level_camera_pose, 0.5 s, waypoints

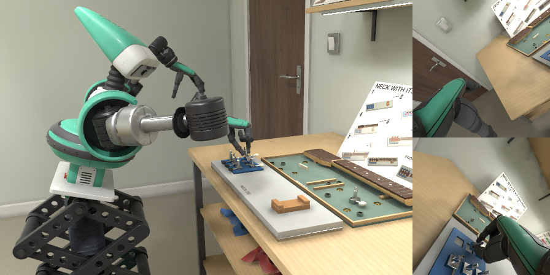R 115 359 1218, 28 95 -14, 95 -25 19, 0, tips 16 35 124, 17 53 126, 7 45 63, -10 43 56, -22 42 51. L -83 208 1537, 0 100 0, -97 0 -26, 96, tips 15 12 123, 21 -106 124, 4 -106 125, -13 -107 122, -28 -104 102. Base. Camera 432, -1 25 97, 100 5 0
R529590555528595486595475519000t500500500i500500500m500500500r500500500l500500500 L479552634500600500403500474096t500500500i500500500m500500500r500500500l500500500 B500500500

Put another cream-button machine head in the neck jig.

R530592555528595486595475517000t501508498i501492497r500499500l501499500
